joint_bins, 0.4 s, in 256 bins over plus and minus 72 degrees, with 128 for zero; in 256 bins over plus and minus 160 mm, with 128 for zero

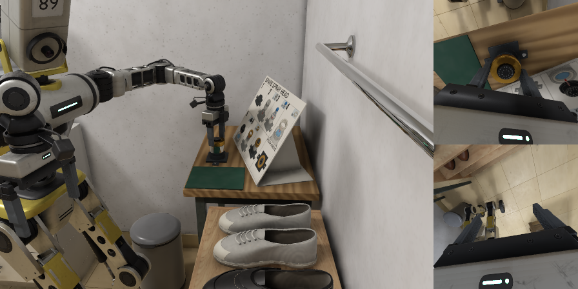R joints 146 74 -125 120 -69 100 -137, 332 -326 1050, 0 0 -100, 0 -100 0, 110. L joints 82 77 -85 104 -92 88 -167, 400 392 898, 0 0 -100, 25 97 0, 61. Torso joints 374. Base. Camera 783 -708 1378, -30 87 -39, 95 31 -4

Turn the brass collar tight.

128 128 128 128 128 128 128 255 128 128 128 128 128 128 128 170 128 128 128 128
